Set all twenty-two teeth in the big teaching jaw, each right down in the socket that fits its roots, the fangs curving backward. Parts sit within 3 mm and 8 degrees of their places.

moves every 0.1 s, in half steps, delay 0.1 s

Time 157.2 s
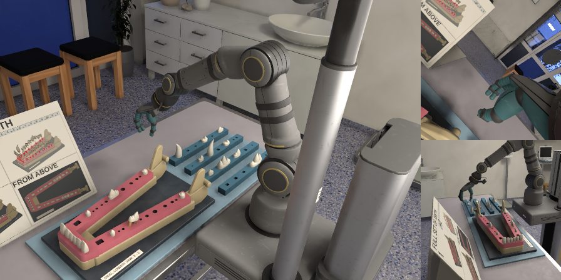C533 R462661510500600499419500559030t513518605i520561606m506561605e534577448

R617516630500506500500
R626524621500506500500
R633536608
R638548597502504500500
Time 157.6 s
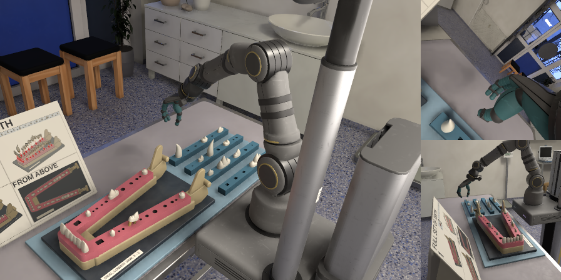C533 R481663531500600499421500562030t513518605i520561606m506561605e538578457

R632564580502504500500e527524559
R618578565500504500500
R585582543500504500500
R553574524
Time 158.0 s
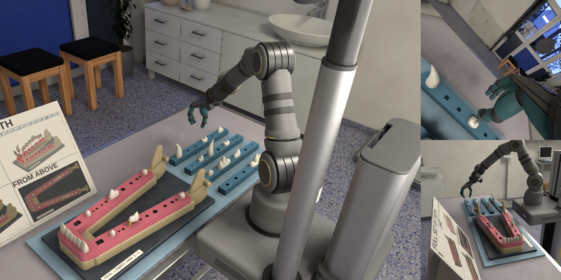C533 R504676544500600499423500563030t513518605i520561606m506561605e543584469

R525550509
hold
hold
hold
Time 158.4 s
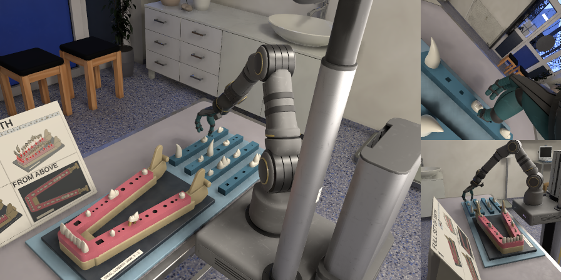C533 R507682546500600499423500564030t513518605i520561606m506561605e545586473

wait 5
R498516500
R498532502502500498500
R498542502
R500538502t500504500i500496500m500497500
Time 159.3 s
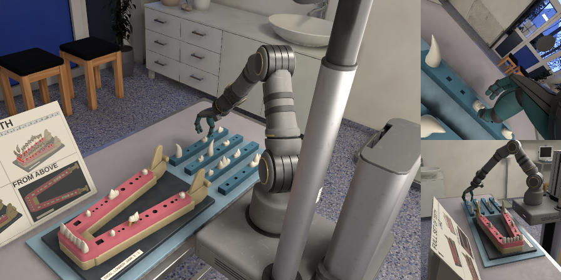C533 R507684546500600500423500564030t513518605i520561606m506561605e545587474

R498528500500500500500t500506500i500493500m500495500
R500516500t500506500
R498508500t500505500i500493500m500495500
Rt500505500i500493500m500495500
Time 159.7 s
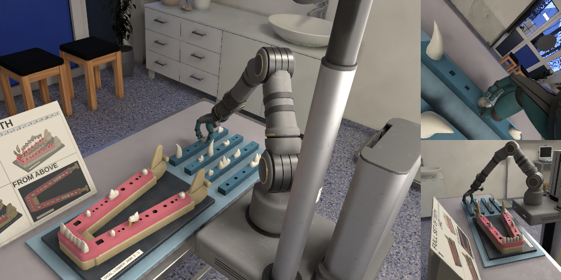C533 R507690546500600500423500564021t513523605i520556606m506557605e546589477

Rt500505500i500493500m500495500
Rt500500499i500498499m500495500
Rt500505498i499496498m500499499
Rt501509497i499495498m499498498
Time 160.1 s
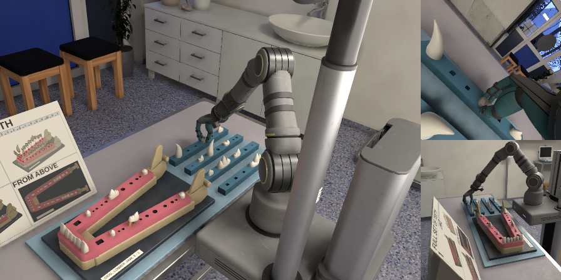C533 R507690546500600500423500564015t513524605i521551606m506553606e546589477

hold
hold
R500482500
R500460498500498500500
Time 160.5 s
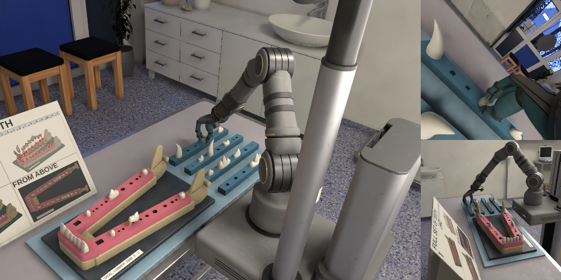C533 R507690546500600500423500564014t513525604i520551606m505553605e546589477

R498436486500486500500
R494426468500472500500
R490432443500448500500
R483442421500430500500
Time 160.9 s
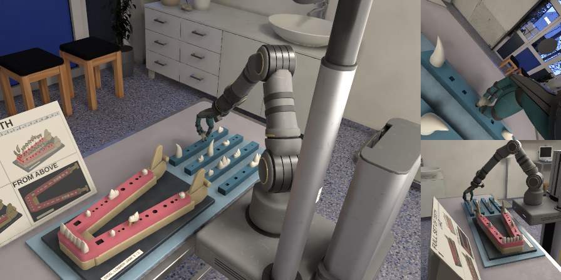C533 R506682544500600500419500559014t513525604i521551606m505553605e545585472

R481454407498416500500
R481462402498410500500
R481468402498408500500
R481470400498408500500
